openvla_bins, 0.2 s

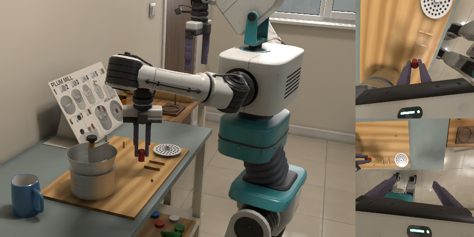R 72 -211 1694, -5 94 34, 48 -28 83, 128. L -125 117 1509, -5 93 35, 99 1 11, 24. Base. Camera 738, 5 -94 -34

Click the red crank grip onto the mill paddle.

128 128 128 128 128 128 255 117 106 112 130 73 107 2 128 128 128
